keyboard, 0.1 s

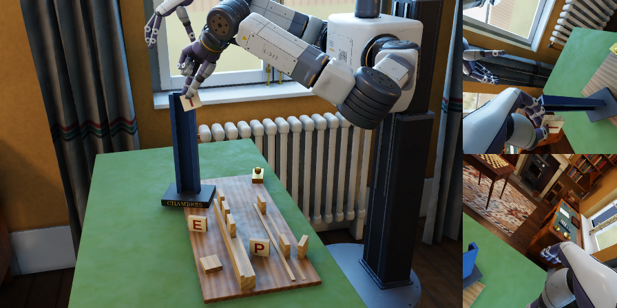R -167 197 1253, 0 100 0, -98 0 -21, 96, tips 15 -12 123, 21 106 124, 4 106 125, -13 107 122, -28 104 102. L -108 281 1038, -50 86 -8, 15 0 -99, 6, tips 15 -36 124, 24 -58 125, 6 -56 125, -10 -43 56, -22 -42 50. Camera 607, -1 39 92, 100 3 0

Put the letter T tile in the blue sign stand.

L> a5 r9 w12 e3 x6
